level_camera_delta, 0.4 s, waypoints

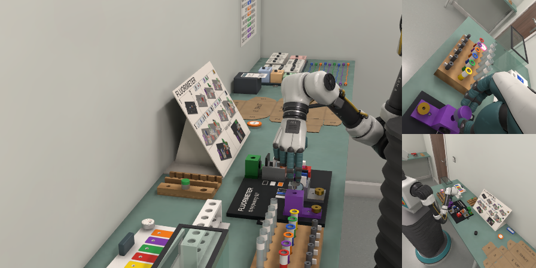R 222 563 1256, -1 100 0, -29 0 -96, 16, tips 15 32 124, 24 64 125, 6 62 125, -10 43 56, -22 42 51. Base. Camera 670, -1 34 94, 100 3 0

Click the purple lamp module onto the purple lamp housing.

R502504499500499500486t501513496i499495498m500494498r500500500l501499501
